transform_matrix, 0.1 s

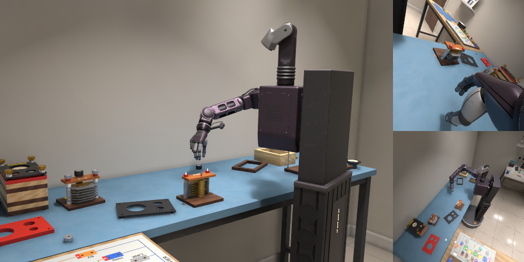R 453 -31 107, -2 0 -100, -23 97 0, 44, tips 12 11 105, 20 68 105, 6 68 106, -8 34 56, -18 33 50. Base. Camera -514 1193 455, 62 -77 -15, -77 -63 1
matrix: -0.972 -0.234 -0.019 0.453 -0.234 0.972 -0.002 -0.031 0.019 0.002 -1.000 0.107; gripper: 0.044; thumb: 0.012 0.011 0.105; index: 0.020 0.068 0.105; middle: 0.006 0.068 0.106; ring: -0.008 0.034 0.056; little: -0.018 0.033 0.050
base: 0.000 0.000 0.000

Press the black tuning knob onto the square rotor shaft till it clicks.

matrix: -1.000 0.000 -0.002 0.508 0.000 1.000 -0.005 -0.070 0.002 -0.005 -1.000 0.094; thumb: 0.013 0.011 0.105; ring: -0.009 0.034 0.055; little: -0.017 0.033 0.050
